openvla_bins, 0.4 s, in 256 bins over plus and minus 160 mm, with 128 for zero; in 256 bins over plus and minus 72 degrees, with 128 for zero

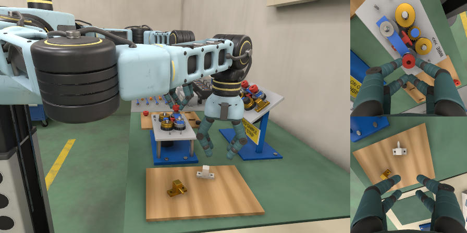R 104 75 552, -3 94 35, 98 9 -18, 31, tips 19 -23 131, 19 24 131, -19 23 131, -19 -23 131. L 13 -44 857, -4 94 34, -90 -19 40, 19, tips 19 17 130, 19 -17 131, -19 -5 128, -19 5 128. Base. Camera 392, 3 -94 -34

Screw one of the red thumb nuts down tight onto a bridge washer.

128 128 128 128 128 128 70 128 128 128 128 128 128 128 128 128 128 128 128 134 132 118 125 211 158 9 128 128 128 128 129 128 128 128 128 128 128 128 128 128 128
